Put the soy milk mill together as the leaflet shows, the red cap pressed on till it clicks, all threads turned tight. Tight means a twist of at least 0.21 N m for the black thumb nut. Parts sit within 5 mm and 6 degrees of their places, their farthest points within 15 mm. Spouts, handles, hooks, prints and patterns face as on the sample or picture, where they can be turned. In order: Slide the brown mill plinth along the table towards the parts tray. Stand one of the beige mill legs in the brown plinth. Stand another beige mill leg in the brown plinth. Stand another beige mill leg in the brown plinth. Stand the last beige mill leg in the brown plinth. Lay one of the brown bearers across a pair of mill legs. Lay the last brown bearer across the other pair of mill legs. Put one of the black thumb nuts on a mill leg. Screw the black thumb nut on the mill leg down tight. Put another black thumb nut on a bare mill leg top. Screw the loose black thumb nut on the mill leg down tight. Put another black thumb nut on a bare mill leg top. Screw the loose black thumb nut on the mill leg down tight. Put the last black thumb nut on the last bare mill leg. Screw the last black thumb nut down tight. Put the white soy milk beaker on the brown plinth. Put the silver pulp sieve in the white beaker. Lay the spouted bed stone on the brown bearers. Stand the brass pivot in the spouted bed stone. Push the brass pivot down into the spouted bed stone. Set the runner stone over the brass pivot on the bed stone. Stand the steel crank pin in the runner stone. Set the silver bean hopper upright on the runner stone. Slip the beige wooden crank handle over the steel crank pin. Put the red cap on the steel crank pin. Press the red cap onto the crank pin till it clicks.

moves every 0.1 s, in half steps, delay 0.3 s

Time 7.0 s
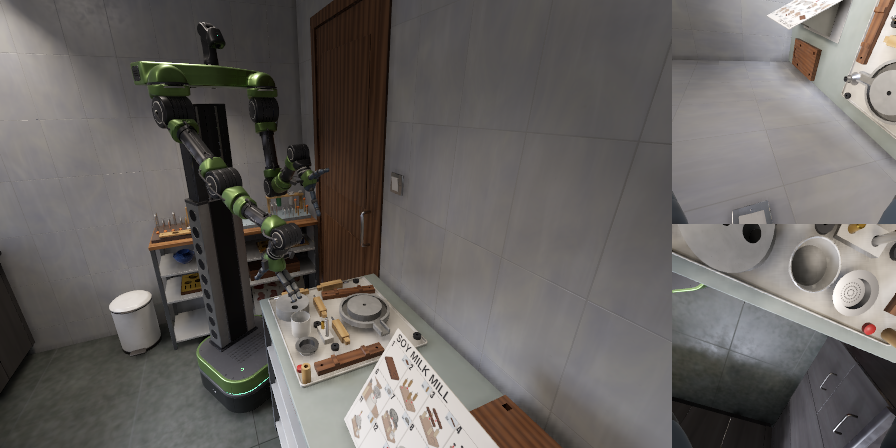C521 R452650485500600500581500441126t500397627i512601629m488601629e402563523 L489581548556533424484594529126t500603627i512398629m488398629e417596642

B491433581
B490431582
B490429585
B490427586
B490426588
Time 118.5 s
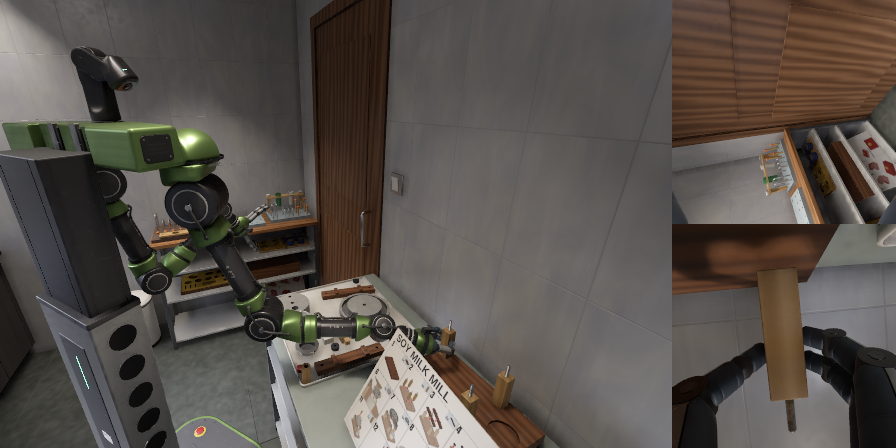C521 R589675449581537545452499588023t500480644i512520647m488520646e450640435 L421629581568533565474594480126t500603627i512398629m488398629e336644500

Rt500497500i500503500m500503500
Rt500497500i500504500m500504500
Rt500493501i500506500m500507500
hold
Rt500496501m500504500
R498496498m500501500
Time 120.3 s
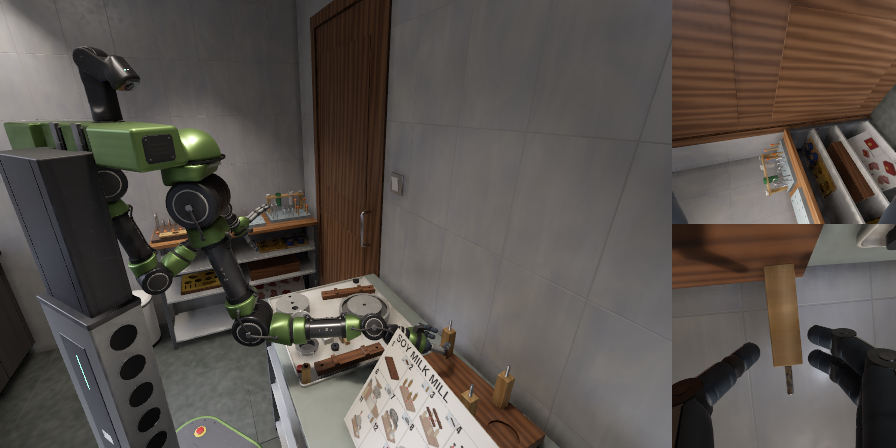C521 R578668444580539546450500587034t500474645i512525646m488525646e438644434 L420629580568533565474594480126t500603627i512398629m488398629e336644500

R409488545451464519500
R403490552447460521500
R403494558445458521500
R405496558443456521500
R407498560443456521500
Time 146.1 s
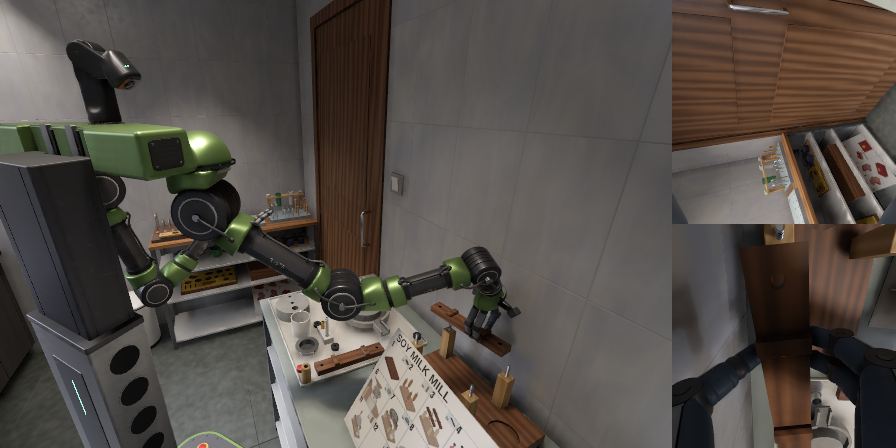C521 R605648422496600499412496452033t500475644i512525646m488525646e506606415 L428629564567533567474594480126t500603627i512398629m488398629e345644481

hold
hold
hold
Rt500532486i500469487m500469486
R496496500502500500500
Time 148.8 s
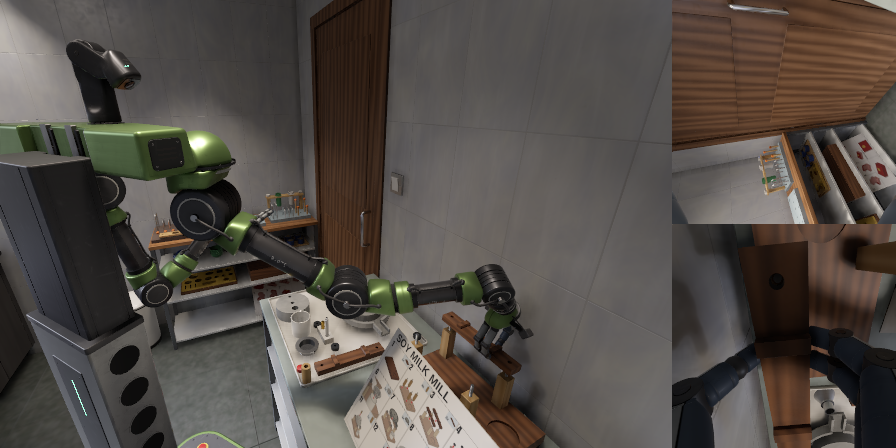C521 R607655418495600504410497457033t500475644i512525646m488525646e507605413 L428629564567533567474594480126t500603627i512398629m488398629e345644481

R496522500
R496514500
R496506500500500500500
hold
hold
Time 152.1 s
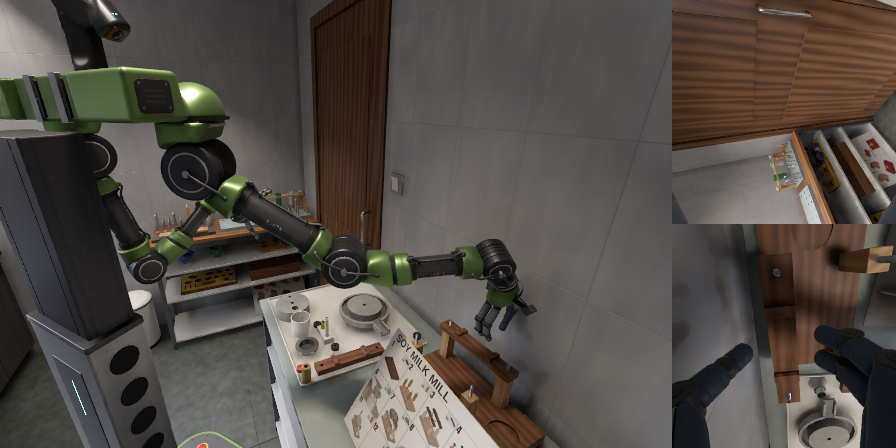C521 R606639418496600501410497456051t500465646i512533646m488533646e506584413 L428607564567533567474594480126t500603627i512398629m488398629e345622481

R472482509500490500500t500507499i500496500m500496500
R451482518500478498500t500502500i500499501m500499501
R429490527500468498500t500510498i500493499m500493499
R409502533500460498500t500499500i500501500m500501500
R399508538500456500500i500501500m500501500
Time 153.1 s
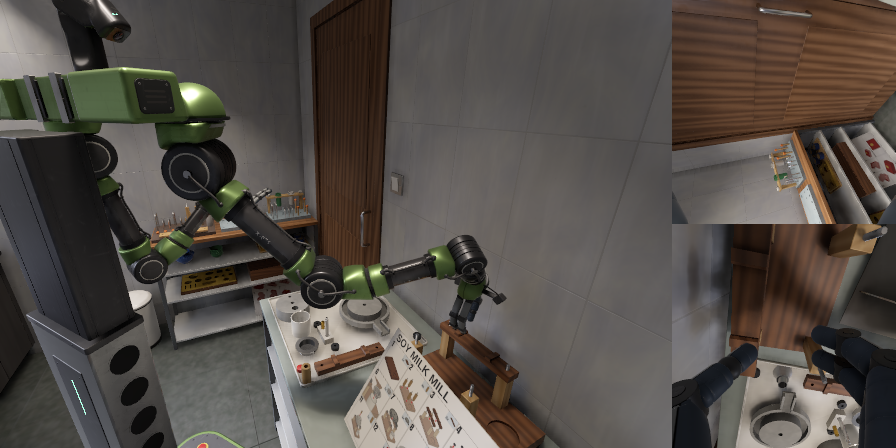C521 R585639427498600499430498429046t500468645i512531646m488531646e488603416 L428606564567533567474594480126t500603627i512398629m488398629e345622481

R393532540500452500500
R393534540500452500500
R393536540502452500500
R391540538502452500500
R391544538502454500500
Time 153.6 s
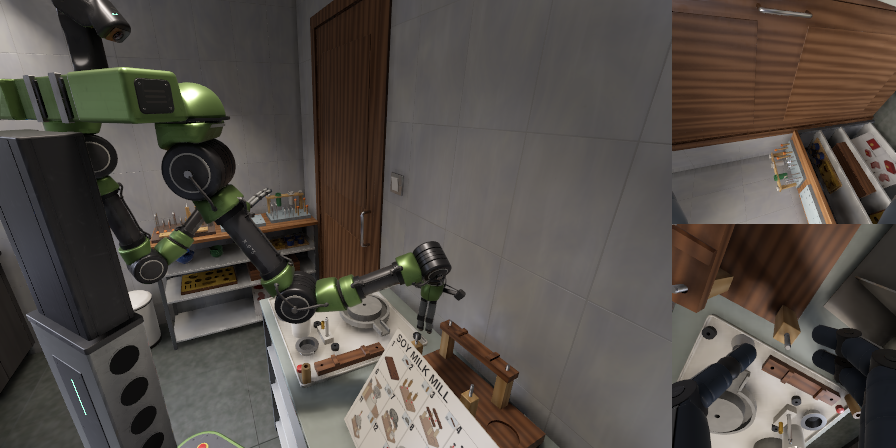C521 R563645436499600499459499409047t500468645i512532646m488532646e471614418 L428606564567533567474594480126t500603627i512398629m488398629e345622481

R391548540500454500500
R393552540500454500500
R393556540500452500500
R393562540502452500500
R395572538502454500500
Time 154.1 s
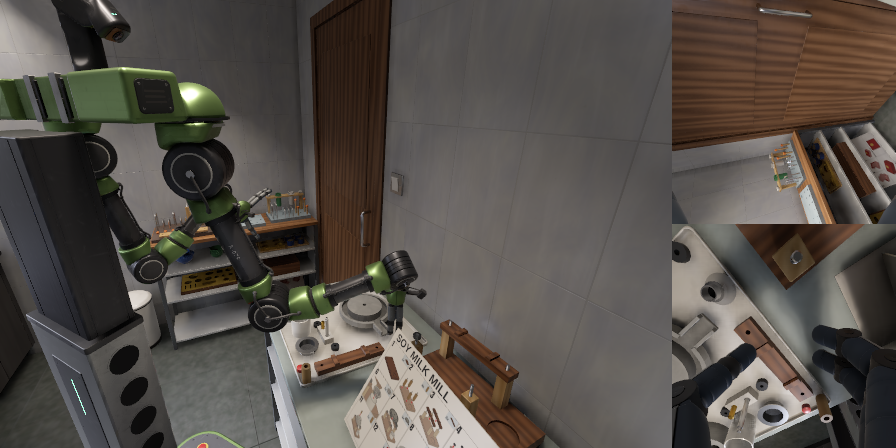C521 R540655444500600499493499400047t500468645i512532646m488532646e454620419 L428606564567533567474594480126t500603627i512398629m488398629e345622481

R401580536502456500500
R415586529500462500500
R435586524500470500500
R459572515500482500500
R478554507
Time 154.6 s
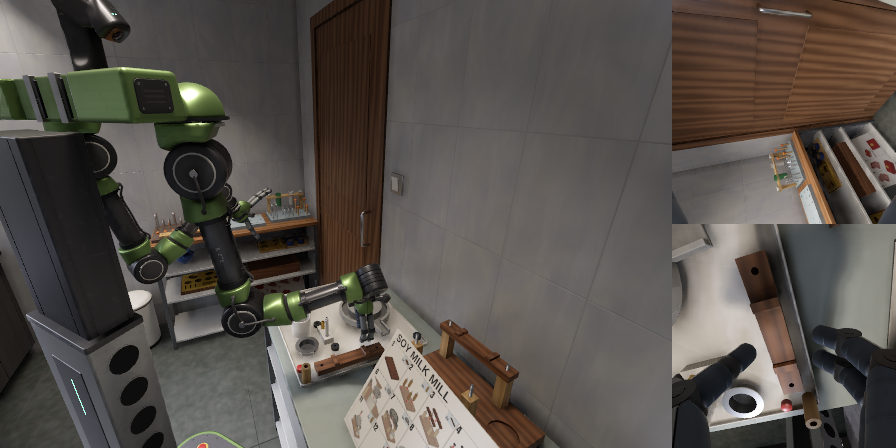C521 R518670453501600500527499404047t500468645i512532646m488532646e437623418 L428606564567533567474594480126t500603627i512398629m488398629e345621481

R490530502
hold
hold
hold
hold
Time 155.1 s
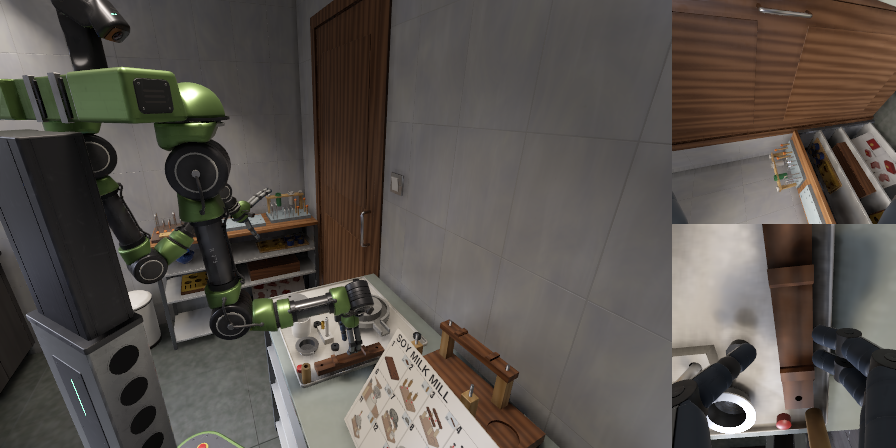C521 R511683455501600499538499407047t500468645i512532646m488532646e434623418 L428606564567533567474594480126t500603627i512398629m488398629e345621481

hold
R500498498
hold
hold
R500498498
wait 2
R502506490500498502500
R505514484
R507530482
R506540488
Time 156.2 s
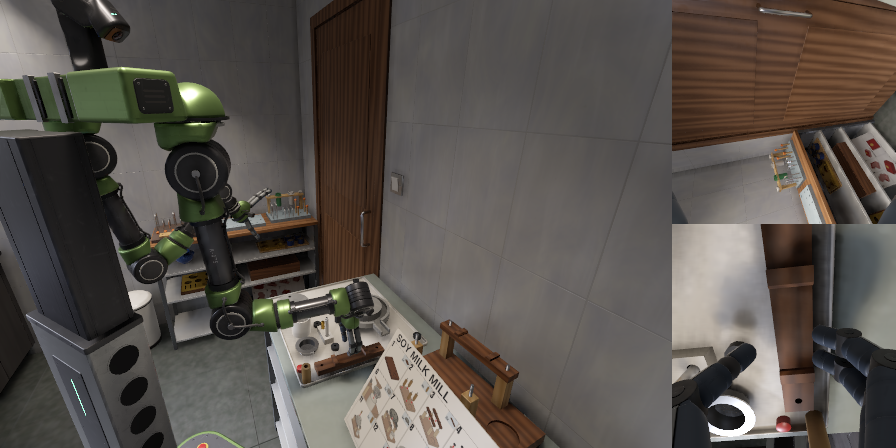C521 R512683455500600500538499407047t500468645i512532646m488532646e434623418 L428606564567533567474594480126t500603627i512398629m488398629e345621481

R502542492
R500534498t500502500i500497500m500497500
R494518504t500508499i500494499m500494499
R492508512t500502500i500498500m500498500
R491500516t500511498i500491499m500492499
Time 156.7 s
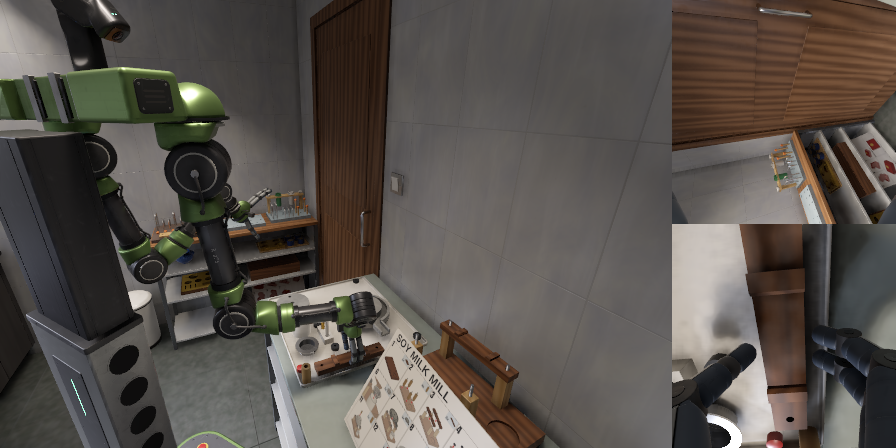C521 R513691452499600500538500408046t500468645i512531646m488531646e436623418 L428606564567533567474594480126t500603627i512398629m488398629e345621481

R490500514t500498501i500501501m500501501
R492504510502500500500
R496508504t500496501
Rm500501500
Rt500499500
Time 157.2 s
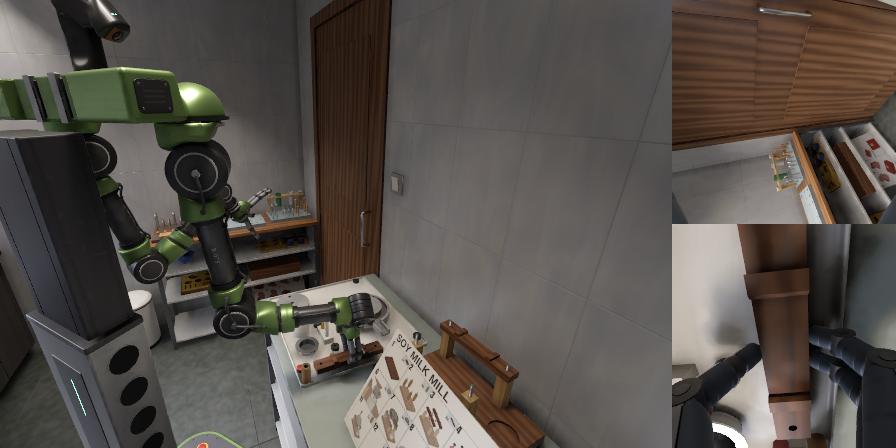C521 R512692455500600500538500408040t500472645i512528647m488528647e436623418 L428606564567533567474594480126t500603627i512398629m488398629e345621481

hold
R498498500t500505500i500495500m500495500
Ri500494500
Rt500505500m500495500
Rt500507498i500494498m500495498
Rt500521492i500484495m500485495
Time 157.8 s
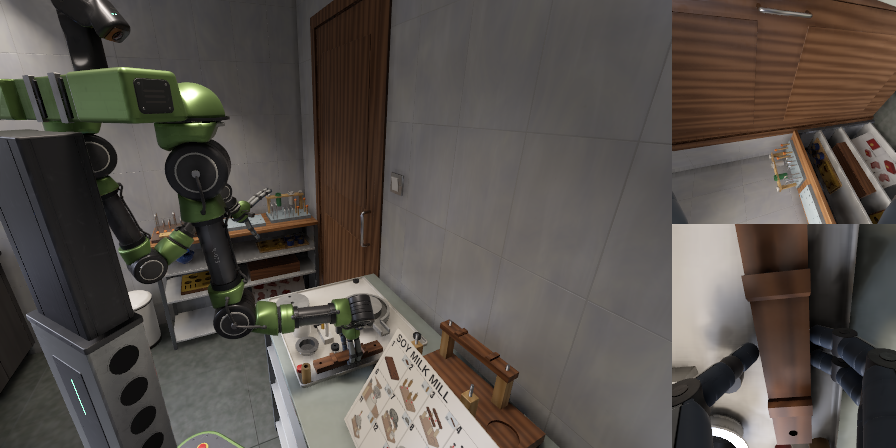C521 R512693456500600500538500408039t500472646i512528647m488528647e436623418 L428606564567533567474594480126t500603627i512398629m488398629e345621481

Rt500532485i500475490m500476491
Rm500476491
Rt500531485i500473489m500473490
Ri500472489
Rt500531486m500472490
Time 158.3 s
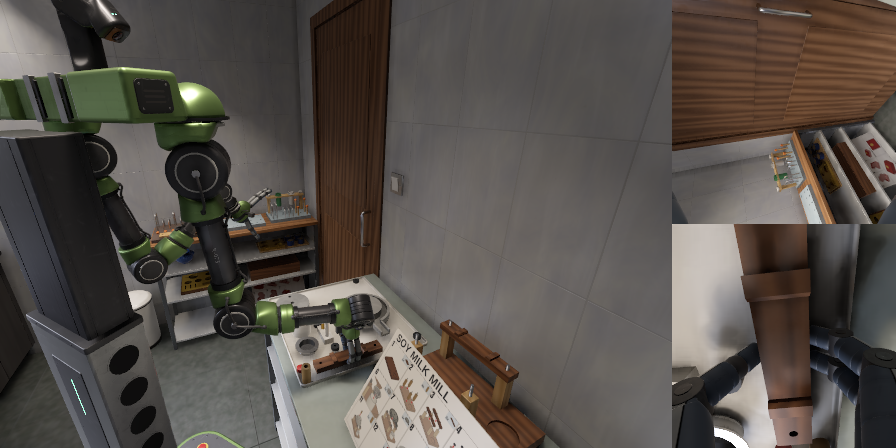C521 R512693456500600500538500408033t500475644i512526647m488526646e436623418 L428606564567533567474594480126t500603627i512398629m488398629e345622481

Rt500531485
hold
R498496498
R498486498
R498472498
R498454500
R498438498
R502414498500504500500
R508394494500506500500
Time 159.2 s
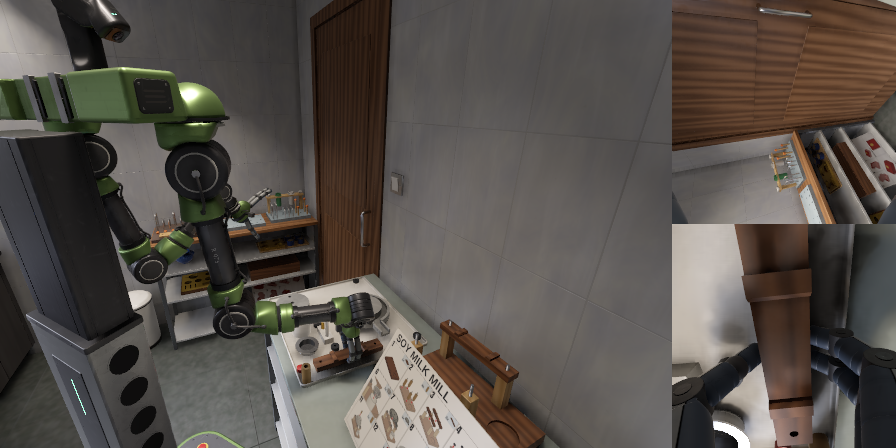C521 R512690455500600500538500408033t500476644i512526647m488526646e435623418 L428606564567533567474594480126t500603627i512398629m488398629e345621481

R520378489500512500500
R529374483498518500500
R545376474498530502500
R561386466498540502500
R578402455498550500500
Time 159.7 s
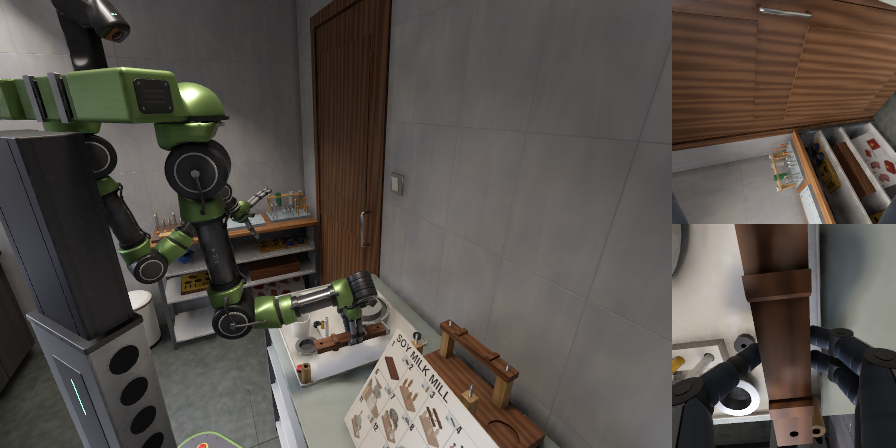C521 R515666454500600500531500405033t500476644i512526647m488526646e437623418 L428606564567533567474594480126t500603627i512398629m488398629e345621481

R590420445498558500500
R598444437498566500500
R602464434498572500500
R602480432498574500500
R600490430498574498500
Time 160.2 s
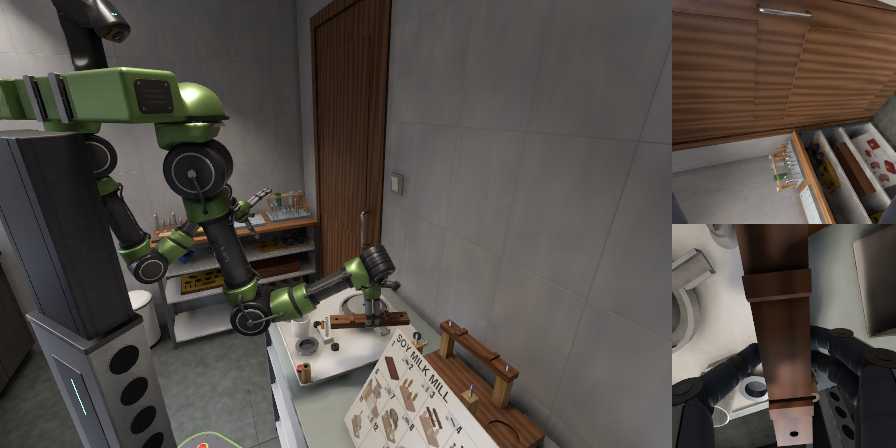C521 R531648445499600499496499400033t500476644i512526647m488526646e450621419 L428606564567533567474594480126t500603627i512398629m488398629e345622481

R598496429498574498500
R595498427498574498500
R595498427496572498500
R593500425496572498500t500531486i500471488m500472489
R586504429496566498500
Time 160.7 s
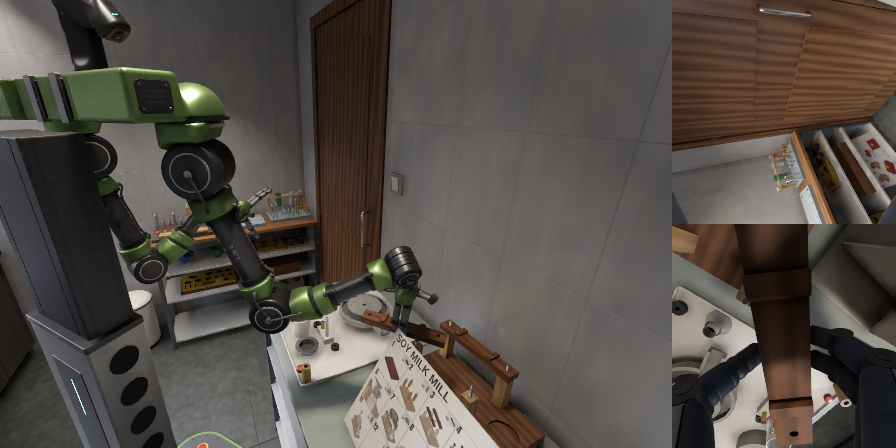C521 R555646428497600499440498420033t500476644i512526647m488526646e463617416 L428606564567533567474594480126t500603627i512398629m488398629e345622481

R574508435498560498500
R552516454498544498500
R531520469498528498500
R511516486
hold
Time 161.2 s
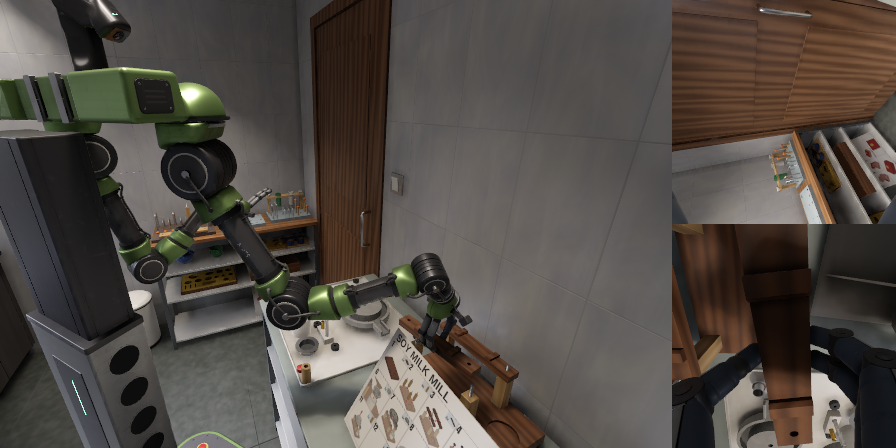C521 R572648415497600499411497454033t500476644i512526647m488526646e474612413 L428606564567533567474594480126t500603627i512398629m488398629e345622481

hold
hold
hold
R498498500
R498498498502500500500
R496500496504502502500
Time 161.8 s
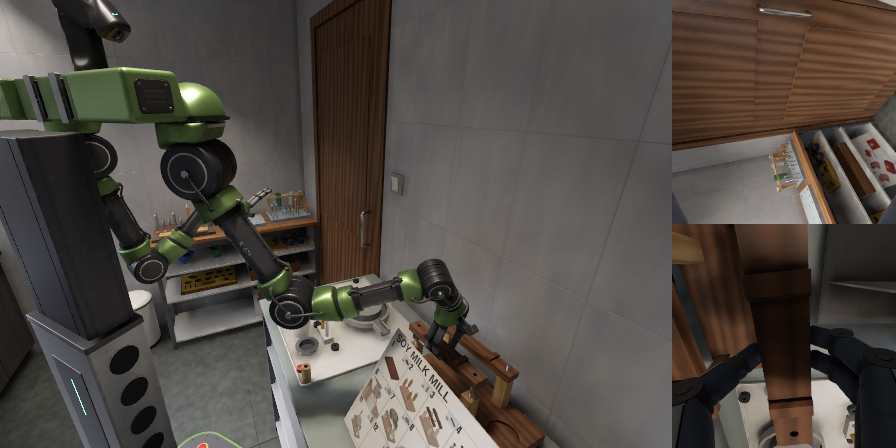C521 R573650414497600499410497456033t500476644i512526647m488526646e475612413 L428606564567533567474594480126t500603627i512398629m488398629e345622481

R496502494506502502500
R496508494506500504500
R496510496506500502500
R496512500
R494512502
R496512502
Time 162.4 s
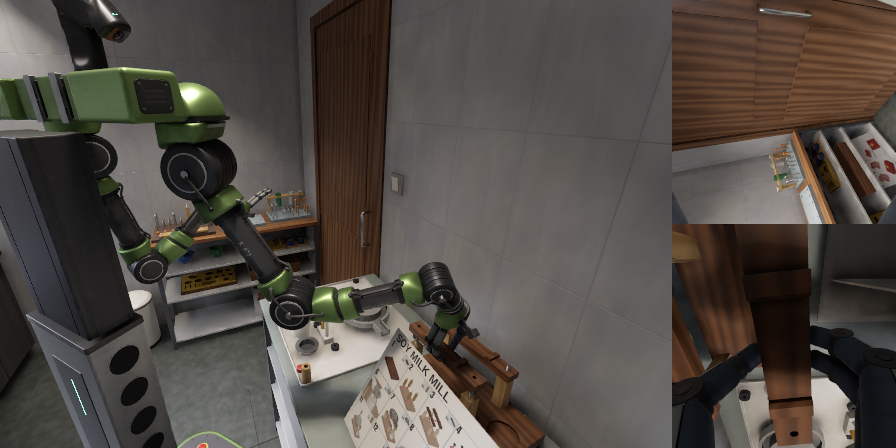C521 R573652413495600502410497457033t500476644i512526647m488526646e475611412 L428606564567533567474594480126t500603627i512398629m488398629e345622481

R496510502
hold
hold
hold
hold
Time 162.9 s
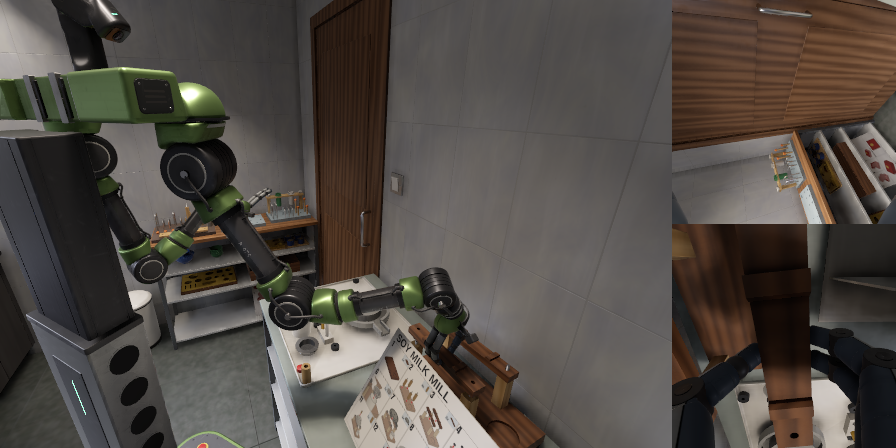C521 R573655413495600503410497457033t500475644i512526647m488526646e474612412 L428606564567533567474594480126t500603627i512398629m488398629e345622481

R498506500498500498500
R496516500496500498500
R496528500494500496500
R496530500494500496500
R496530500
R496526500
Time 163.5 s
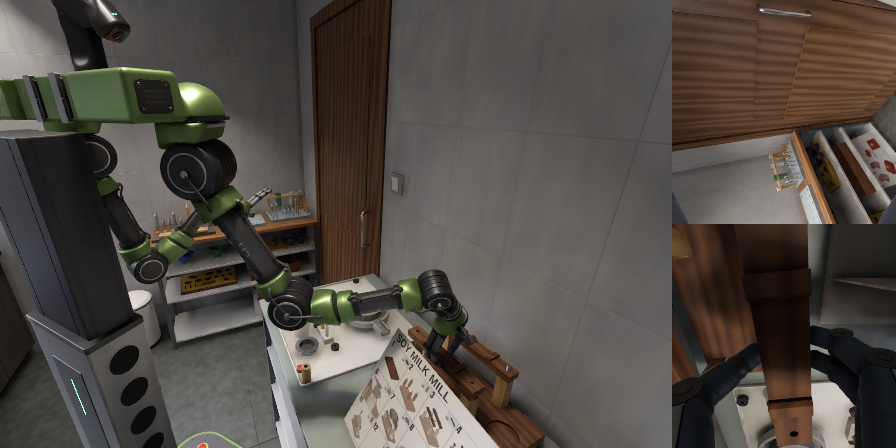C521 R573657414496600501410497457033t500475644i512526647m488526646e473612413 L428606564567533567474594480126t500603627i512398629m488398629e345622481

R496516500
hold
Rt500531487i500470488m500471489
hold
hold
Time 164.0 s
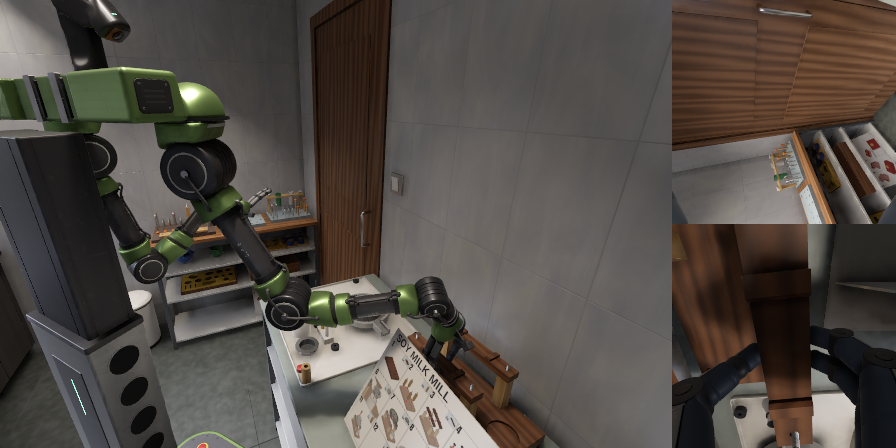C521 R573662414498600499410497457033t500475644i512526646m488526646e472613413 L427606564567533567474594480126t500603627i512398629m488398629e345621481

R498502500t500517494i500484495m500484495
R498500500t500500499i500499500m500499500
Rt500499500i500501500m500501500
Rt500498500i500502500m500502500
Rt500497500i500503500m500503500
R496498498t500493501i500507500m500506500
Rt500493501m500506500
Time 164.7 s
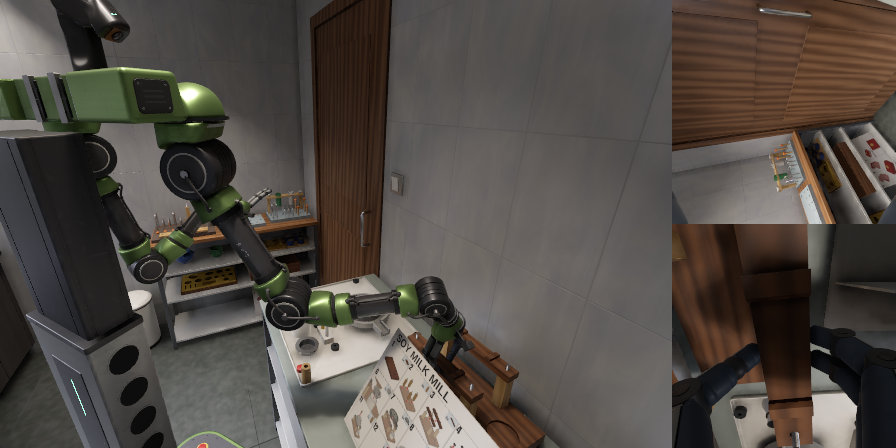C521 R573662414497600499410497457038t500473644i512528647m488529647e472613413 L428606564567533567474594480126t500603627i512398629m488398629e345622481

Ri500504500m500504500
hold
R498488500
R498474500t500499500
R496448504496496498500t500505500i500495500m500495500
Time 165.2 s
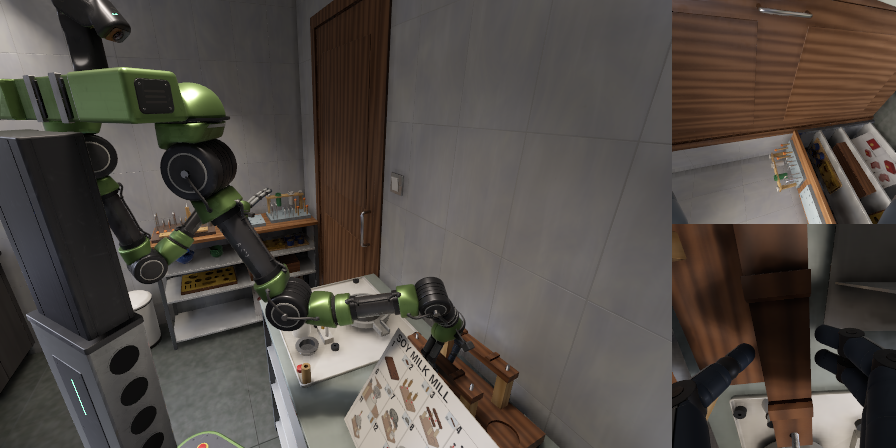C521 R573662414497600499410497457051t500466645i512534647m488534647e472613413 L428606564567533567474594480126t500603627i512398629m488398629e345622481

R492422512492488496500
R489410528482476495500i500495500m500495500
R484414547472460491500t500501500i500499500m500499500
R478428561464448487500t500510498i500492498m500492499
R474442567461442483500t500502500i500498500m500498500
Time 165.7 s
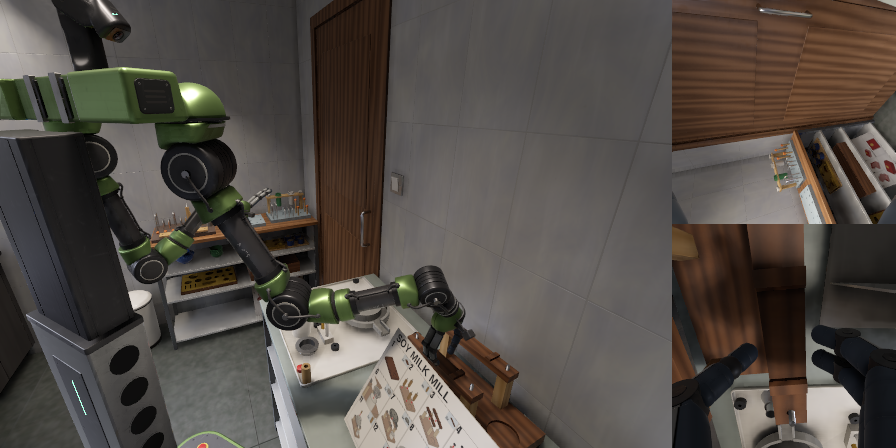C521 R572649416500600493414496449042t500470645i512530647m488529647e473613414 L428606564567533567474594480126t500603627i512398629m488398629e345622481

R474452569459440483500t500510497i500491498m500492498
R474460569459440483500t500497501i500501500m500501500
R474464567459440483500i500502500
R474468567461440483500m500503501
R474472565461440483500i500502501
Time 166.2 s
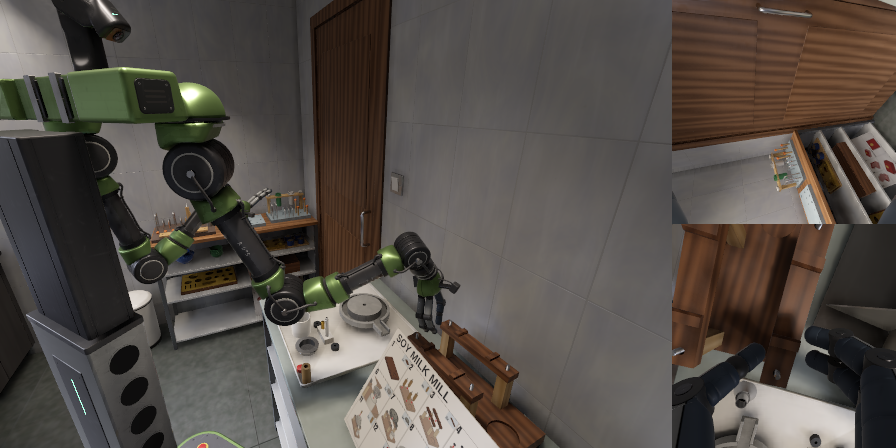C521 R568638429518594470438487423029t500477644i512523646m488524645e467615422 L428606564567533567474594480126t500603627i512398629m488398629e345622481

R474476567461440483500
R474478565461438481500
R472480565461438481500
R474480565461438481500
R474480563461440483500
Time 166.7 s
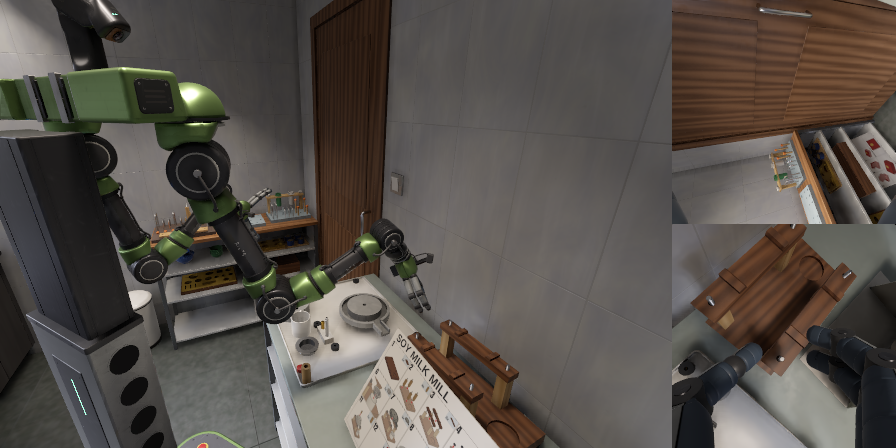C521 R564632445549577459478465409037t500472645i512527647m488527646e459618426 L428606564567533567474594480126t500603627i512398629m488398629e345622481

R474482563461440483500
R474484563461438483500
R474484563461438481500
R476484561461438481500
R476486561463438481500
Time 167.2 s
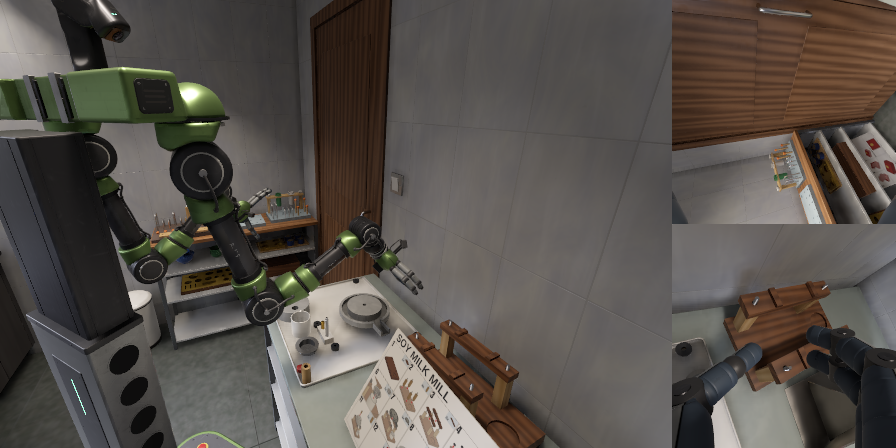C521 R560628457573559466509442419037t500472645i512527647m488527646e450621427 L428606564567533567474594480126t500603627i512398629m488398629e345622481

R476486561463438481500
R476488561463438481500
R478486561463438481500
R478488559463438481500
R478488559463438481500
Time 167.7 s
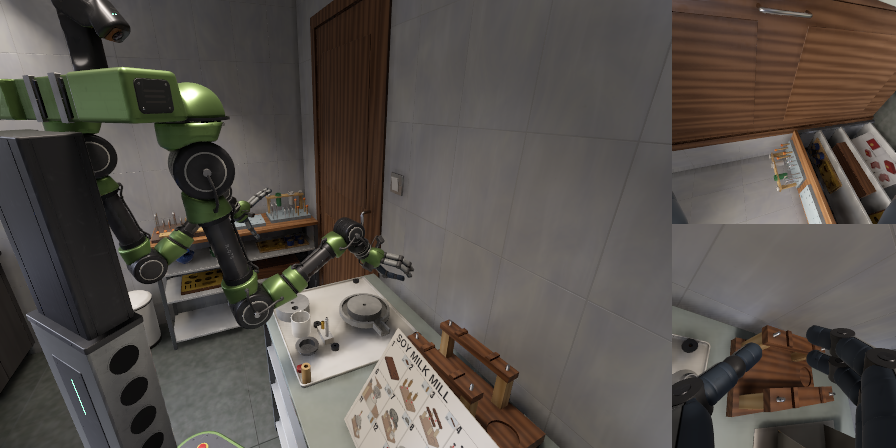C521 R555625471591541490531420448037t500472645i512527647m488527646e443622425 L428606564567533567474594480126t500603627i512398629m488398629e345622481

R478488559463438481500
R480488561463438479500
R480488561463436479500
R480490561463436479500
R480488559463438481500
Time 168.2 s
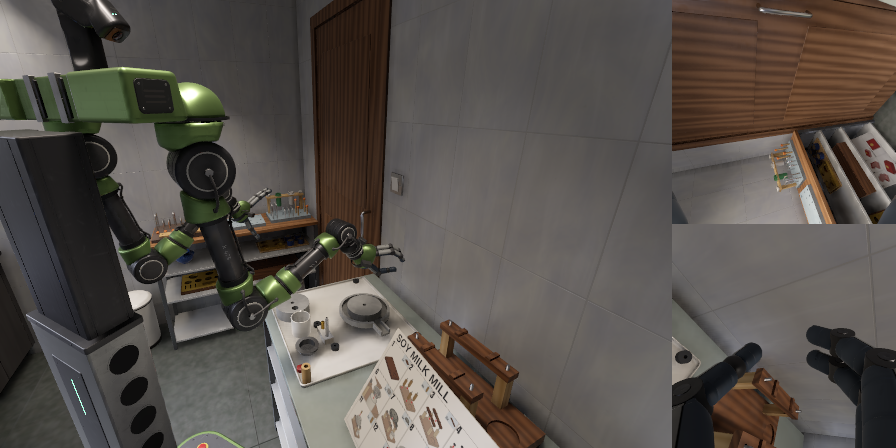C521 R551622487592529527532406492037t500472645i512527647m488527646e440622424 L428606564567533567474594480126t500603627i512398629m488398629e345622481

R480488559463438481500
R482488561463438479500
R482490561463438479500
R482490561463438479500
R482488561463438479500
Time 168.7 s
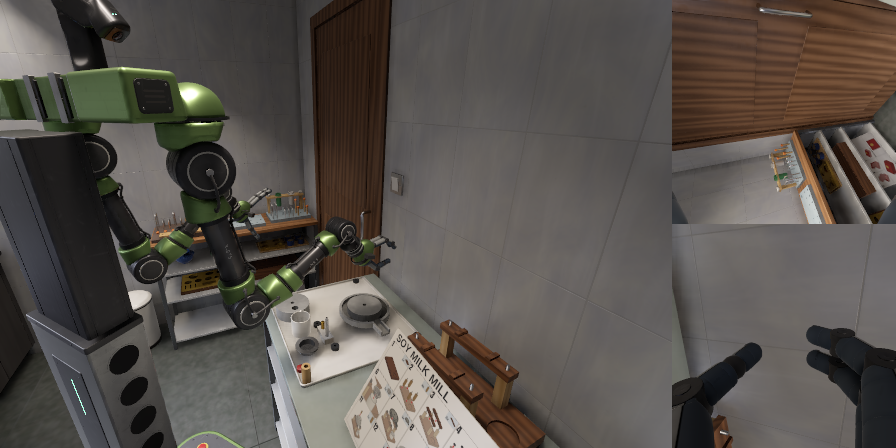C521 R547620499578528556516405526037t500472645i512527647m488527646e442622426 L428606564567533567474594480126t500603627i512398629m488398629e345622481

R482488561463436479500
R482490563463438479500
R482490563463438479500
R482490565463438479500
R482488563463438477500
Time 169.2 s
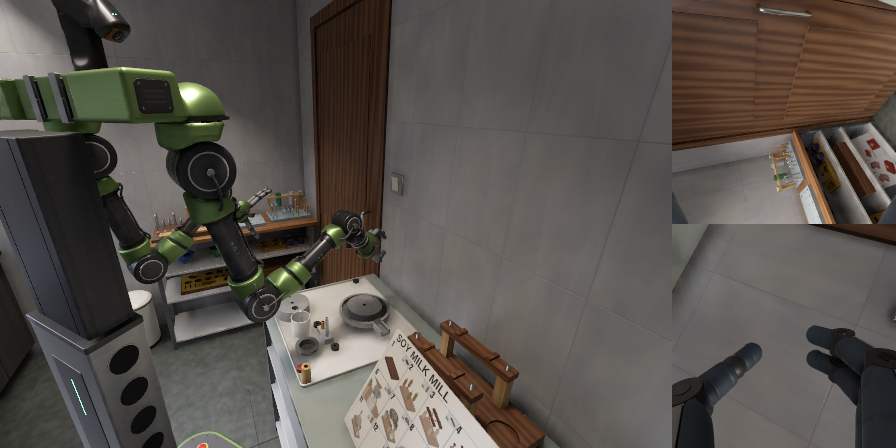C521 R543619513551537578483416551037t500472645i512527647m488527646e449620432 L428606564567533567474594480126t500603627i512398629m488398629e345622481

R482488565463438477500
R482490565463438477500
R482490565463438477500
R480492565463438477500
R480492567463438477500
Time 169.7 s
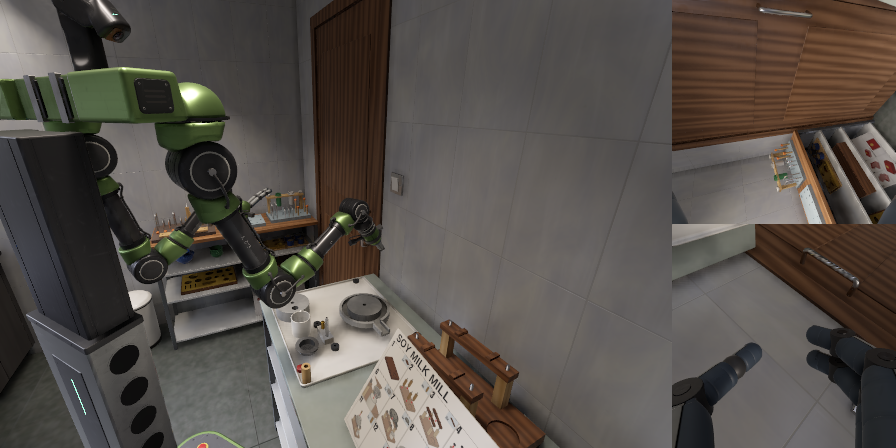C521 R539617528521554582446437555037t500472645i512527647m488527646e459615442 L428606564567533567474594480126t500603627i512398629m488398629e345622481

R480490567463440477500
R480490567463440477500
R480492567463440475500
R480492567463440475500
R478492567463440475500
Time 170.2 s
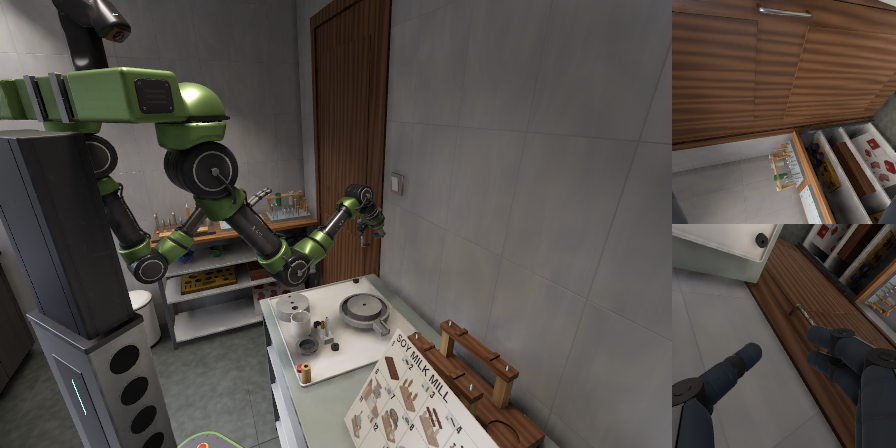C521 R535617542496573568415462537037t500472645i512527647m488527646e467606455 L428606564567533567474594480126t500603627i512398629m488398629e345622481

R478492567463440475500
R478494567463440475500
R476496569463440473500
R476498569463440473500
R476498569465440473500
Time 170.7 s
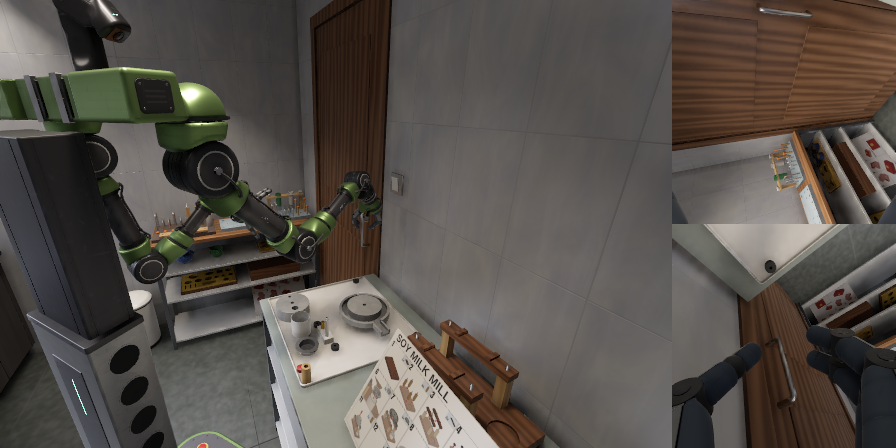C521 R531616557486592537401486498037t500472645i512527647m488527646e471594470 L428606564567533567474594480126t500603627i512398629m488398629e345622481

R478500565465442475500
R478502559469448477500
R482504547473458479500
R485504535481468485500
R491504520490480490500
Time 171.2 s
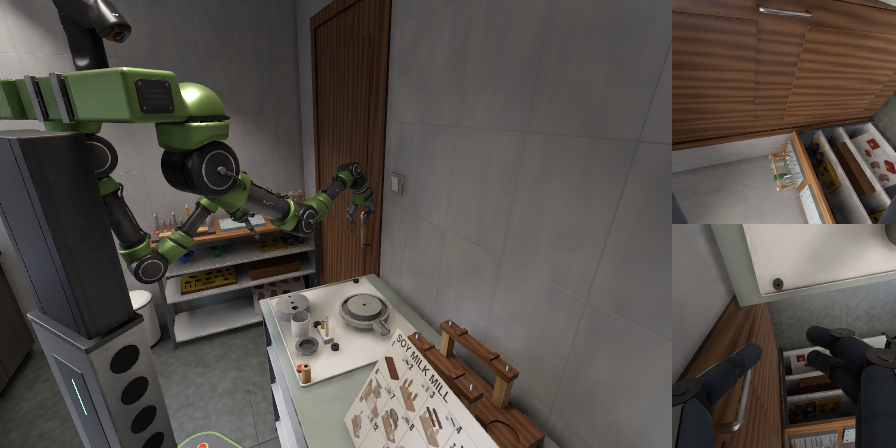C521 R527617571494600507409498458037t500472645i512527647m488527646e471579485 L428606564567533567474594480126t500603627i512398629m488398629e345622481

hold
hold
hold
R498498496
hold
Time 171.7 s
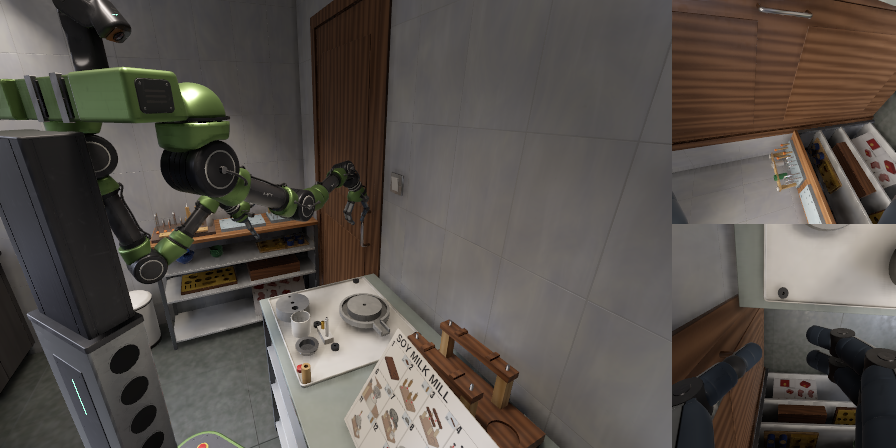C521 R526618575500600500415500448037t500472645i512527647m488527646e469573490 L428606564567533567474594480126t500603627i512398629m488398629e345622481

R498500496 L498502498
R498506498e500502504 L498508498e502508502
R498516498e500510504 L498516498e502518502
R498528498e500524504 L498528498e504530504
R498538498e500534504 L500536498e504540504
R498548498e500542504 L500548498e502548502
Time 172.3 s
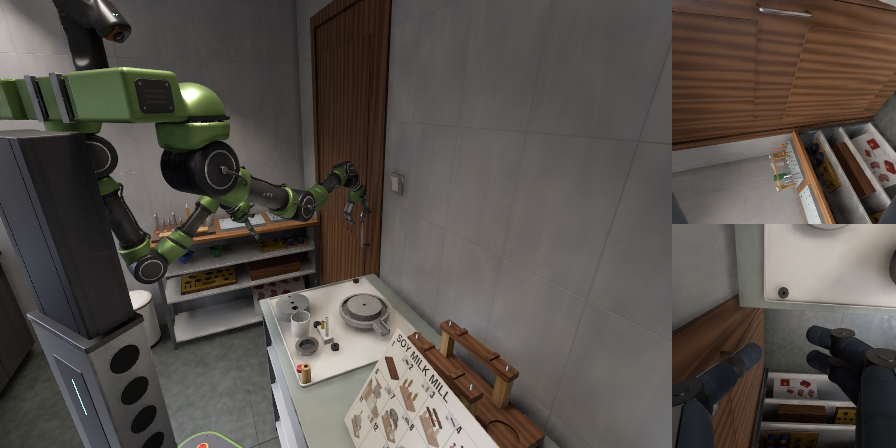C521 R526619575499600500415500448037t500472645i512527647m488527646e469574490 L428607564567533567474594480126t500603627i512398629m488398629e344623480

R498556498e500548502 L498558498e500552500
R498562496e500550502 L498564498e496554498
R498558496e500550502 L498560498e498554498
R498556496e500548502 L498556498e500552500
R498548498e500546504 L498550498e502552504
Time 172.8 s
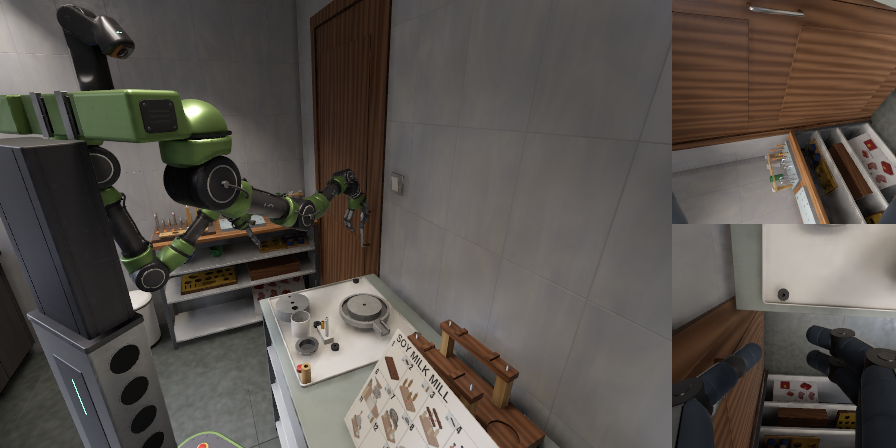C521 R526629575499600500415500448037t500472645i512527647m488527646e469584490 L428617564567533567474594480126t500603627i512398629m488398629e344633480

R498550498e500546504 L498550498e504552504
R498550498e500546504 L498550498e504552504
R498552498e500546504 L498552498e502552502
R498550498e500546504 L498550498e502552502
R498550498e500546504 L498552498e502552502
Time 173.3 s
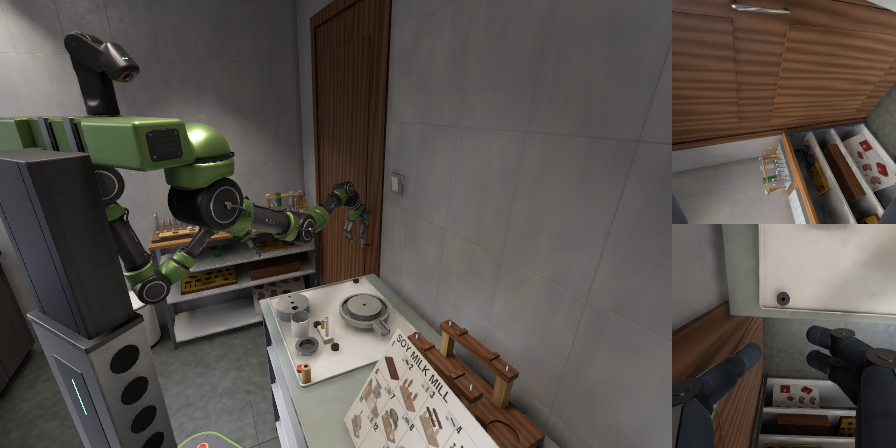C521 R526641575499600500415500448037t500472645i512527647m488527646e469596490 L428629564567533567474594480126t500603627i512398629m488398629e344644480

R498548498e500546504 L498550498e504552504
R498550496e500548502 L498552500e502552504
R498550496e500548502 L500550500e502552504
R498548496e500546502 L500548500e504550504
R498548498e500544504 L500550498e502550502
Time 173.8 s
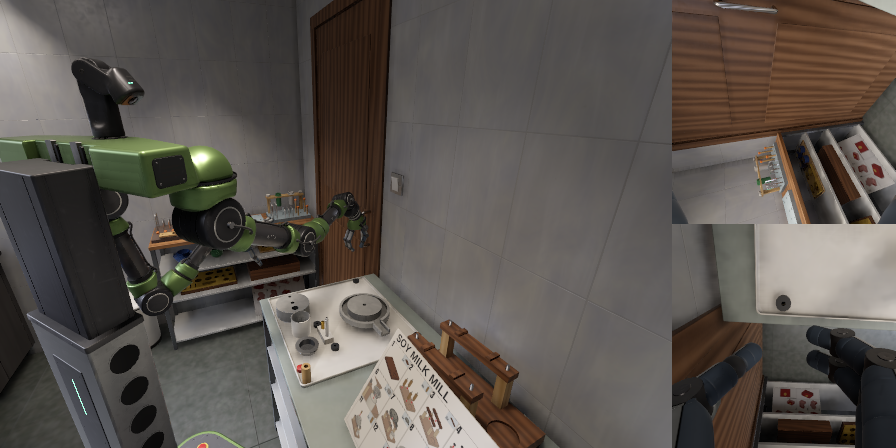C521 R526653575499600500415500448037t500472645i512527647m488527646e469607490 L428642564567533567474594480126t500603627i512398629m488398629e344656480

R498546498e500544504 L498548498e502550502
R498548498e500544504 L498550498e502550502
R498548498e500544504 L498548498e502550502
R498548498e500544504 L498548498e502550502
R498546498e500544504 L498548498e502550502
